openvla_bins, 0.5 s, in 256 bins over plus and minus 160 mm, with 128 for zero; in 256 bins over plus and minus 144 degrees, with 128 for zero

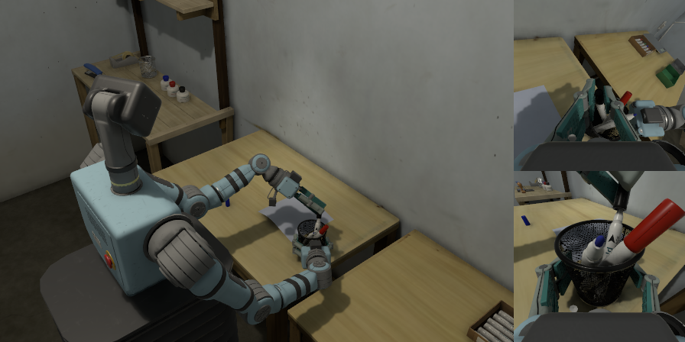R 174 224 1574, 0 -26 96, 100 -3 -1, 86. L 192 116 1548, 80 59 10, -4 21 -98, 14. Camera 1139, -3 -82 -58

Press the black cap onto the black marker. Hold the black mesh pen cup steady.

128 131 127 128 128 128 167 127 125 123 129 128 126 0
